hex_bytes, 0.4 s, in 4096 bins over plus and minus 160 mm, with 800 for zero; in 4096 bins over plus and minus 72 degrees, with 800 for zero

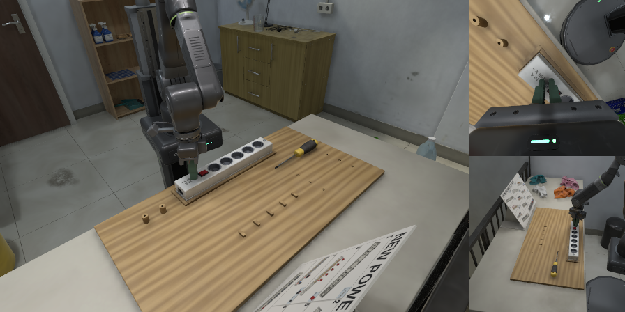R -132 484 604, 0 100 0, -7 0 100, 8. Base. Camera 556, -2 58 82, 100 3 0

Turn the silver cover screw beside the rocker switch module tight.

7FC7FE7FB80080680CCAE800800800
